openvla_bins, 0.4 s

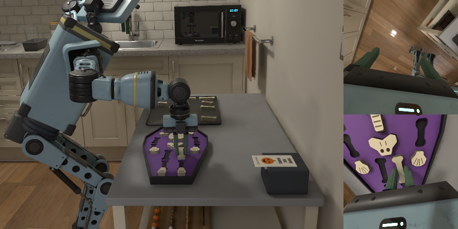R 32 120 1311, 4 95 31, 100 -4 0, 18. L -269 -487 2272, 3 95 31, 32 29 -90, 110. Base. Camera 555, -3 -95 -31

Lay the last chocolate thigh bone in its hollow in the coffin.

132 95 143 129 145 134 42 128 128 128 128 128 128 255 128 128 128
